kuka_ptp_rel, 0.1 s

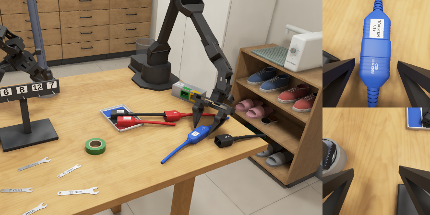R joints 71 2 112 25 39 134, 151 -37 130, -10 53 -84, 98 20 0, 60. L joints -2 21 105 33 50 84, 496 404 27, 16 -41 -90, -95 -31 -3, 57. Camera 1174 -227 619, -72 48 -50, 51 86 8

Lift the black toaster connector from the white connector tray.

L: PTP_REL {A1 0.42, A2 -1.92, A3 -0.46, A4 -1.46, A5 1.89, A6 1.81}
L: GRIP(59.9)
